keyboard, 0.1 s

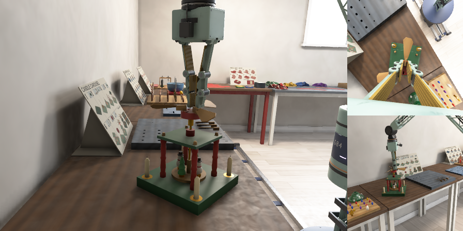R 67 119 725, 2 100 4, 77 1 -64, 14. Camera 381, 1 22 97, 100 -3 0

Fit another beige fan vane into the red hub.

> r13 w2 q1
